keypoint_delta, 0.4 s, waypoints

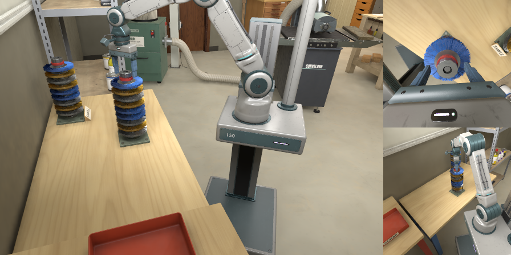R -278 396 1097, 0 100 0, -89 0 45, 84. Base. Camera 730, 1 52 85, 100 -1 0

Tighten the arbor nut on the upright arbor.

R500500501496499600504500398 B500500500
